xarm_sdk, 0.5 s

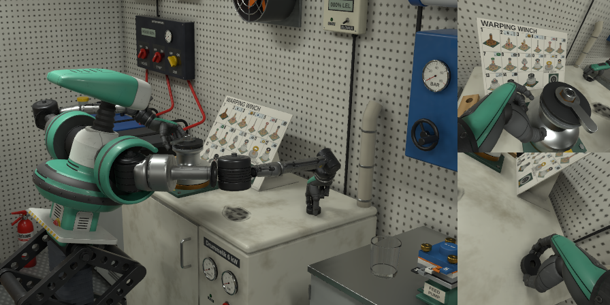R 677 -357 826, 0 0 -100, 50 86 0, 41, tips 15 18 124, 24 74 125, 6 74 125, -9 40 59, -21 40 53. L 477 174 946, -2 -72 -70, -100 1 2, 44, tips 15 -6 124, 15 -87 125, 7 -43 74, -10 -40 66, -21 -39 60. Base. Camera -661 -1765 1595, 55 78 -29, 82 -58 0
right.set_servo_cartesian([676.6, -356.5, 826.5, -179.9, -0.1, 149.8])
right.set_gripper_position(364)
right.move_thumb(15.2, 18.0, 124.2)
right.move_index(23.7, 73.9, 125.4)
right.move_middle(6.2, 74.1, 125.2)
right.move_ring(-9.5, 40.3, 58.5)
right.move_little(-21.2, 40.2, 53.0)
left.set_servo_cartesian([477.3, 173.9, 946.2, 178.4, -45.8, -89.4])
left.set_gripper_position(393)
left.move_thumb(14.7, -5.9, 124.1)
left.move_index(15.3, -87.2, 125.1)
left.move_middle(6.5, -43.5, 74.2)
left.move_ring(-9.5, -40.1, 65.7)
left.move_little(-21.3, -39.0, 59.8)
base.move(0.0, 0.0, 0.0)

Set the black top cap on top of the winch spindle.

right.set_servo_cartesian([645.8, -292.7, 873.3, -178.9, 0.3, 163.7])
right.set_gripper_position(235)
right.move_thumb(16.0, 32.6, 121.5)
right.move_index(22.7, 66.4, 124.3)
right.move_middle(6.1, 67.0, 123.3)
right.move_ring(-10.4, 41.8, 56.5)
right.move_little(-21.0, 40.8, 52.1)
left.set_servo_cartesian([477.1, 174.0, 946.4, 178.4, -45.9, -89.4])
left.move_thumb(14.7, -6.0, 124.1)
left.move_index(15.3, -87.2, 125.0)
left.move_middle(6.5, -43.5, 74.4)
left.move_ring(-9.6, -40.3, 65.3)
left.move_little(-20.7, -38.7, 59.4)
